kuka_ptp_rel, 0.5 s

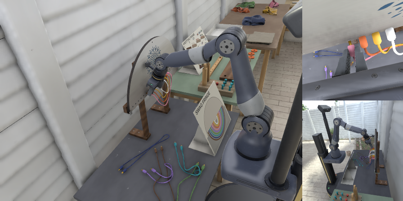R joints 4 28 81 2 45 -4, 611 -31 342, 44 0 -90, -2 -100 0, 13. Torso joints 511. Base. Camera 28 868 1040, 45 -69 -57, -87 -48 -10

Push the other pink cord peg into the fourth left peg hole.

PTP_REL {A1 -0.01, A2 1.15, A3 -1.73, A4 -0.03, A5 0.59, A6 0.04}
GRIP(0.0)
